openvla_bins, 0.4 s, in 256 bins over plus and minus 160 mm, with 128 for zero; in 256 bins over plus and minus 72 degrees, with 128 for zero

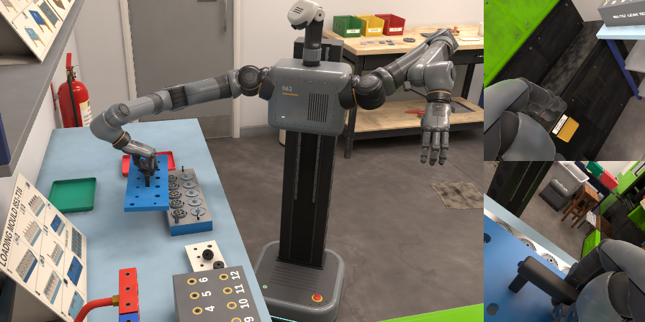R -321 40 1618, 6 89 46, 99 -12 10, 0, tips 17 42 122, 24 54 123, 6 48 122, -13 42 57. L 528 -31 1367, -1 88 47, 22 -45 86, 96, tips 17 13 122, 29 -106 123, 6 -107 125, -18 -107 121. Base. Camera 928, 1 -89 -46

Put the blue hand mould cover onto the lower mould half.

125 144 137 128 121 124 0 128 128 128 128 128 128 128 128 128 128 128 128 128 128 128 128 128 128 255 128 128 128 128 128 128 128 128 128 128 128 128 128 128 128
